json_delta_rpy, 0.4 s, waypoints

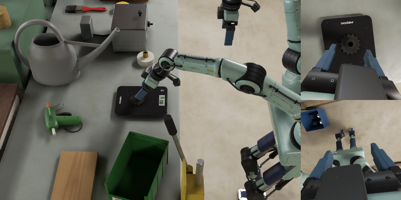R 275 -113 298, 0 0 -100, 0 -100 0, 94. L 602 -13 87, 48 -15 -87, -30 -96 0, 70. Camera 499 1141 1262, 4 -68 -73, -100 -4 -2

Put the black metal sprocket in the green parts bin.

{"right": {"position": {"x": -0.1, "y": 0.2, "z": 0.0}}, "left": {"position": {"x": 25.8, "y": -8.0, "z": -43.3}, "rotation": {"roll": -0.3, "pitch": -0.2, "yaw": -0.2}}}
